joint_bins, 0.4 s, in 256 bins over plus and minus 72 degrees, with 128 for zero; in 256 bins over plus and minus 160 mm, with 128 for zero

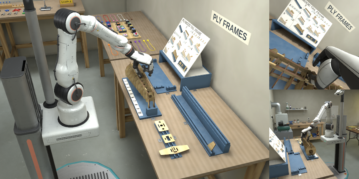R joints -37 3 126 -72 38 82, 542 242 166, 11 -3 -99, 99 -10 11, 20, tips 22 39 174, 22 98 178, 9 62 100, -14 58 89, -31 56 80. Torso joints 549. Base. Camera 101 -1164 1051, 21 80 -56, 97 -26 0

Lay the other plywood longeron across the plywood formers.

132 119 125 143 132 105 126 129 112 126 128 135 128 128 127 131 128 128 129 128 128 129 128 128 128 128
